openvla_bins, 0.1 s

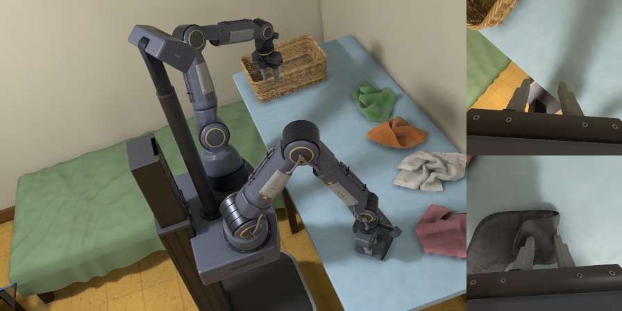R 436 286 1570, 27 63 73, -48 74 -47, 30. L 151 -305 1965, 22 70 68, 80 27 -54, 44. Base. Camera 2201, -22 -70 -68

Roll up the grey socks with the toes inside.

129 130 130 128 128 128 70 128 128 128 128 128 128 101 128 128 128
